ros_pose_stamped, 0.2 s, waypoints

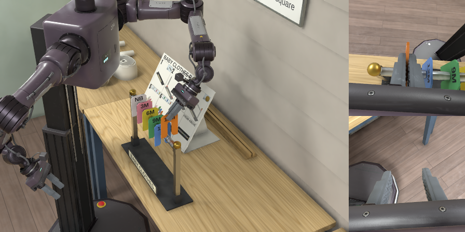R 71 -374 177, 62 17 -77, 26 -97 0, 46. L 395 -72 380, -48 -49 -72, -71 70 0, 3. Base. Camera 899 -1525 1430, -26 78 -56, 95 32 0
right_pose: {position: {x: 0.0712, y: -0.3741, z: 0.1765}, orientation: {x: -0.932, y: -0.122, z: -0.339, w: 0.046}}
right_gripper: {position: 0.0460}
left_pose: {position: {x: 0.3950, y: -0.0719, z: 0.3799}, orientation: {x: 0.358, y: -0.857, z: 0.143, w: 0.342}}
left_gripper: {position: 0.0032}
base: {forward: 0.0000, left: 0.0000, turn_left: 0.000}

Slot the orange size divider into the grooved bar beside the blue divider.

right_pose: {position: {x: 0.0713, y: -0.3743, z: 0.1764}, orientation: {x: -0.932, y: -0.122, z: -0.339, w: 0.046}}
left_pose: {position: {x: 0.3954, y: -0.0738, z: 0.3677}, orientation: {x: 0.358, y: -0.857, z: 0.143, w: 0.342}}
left_gripper: {position: 0.0049}
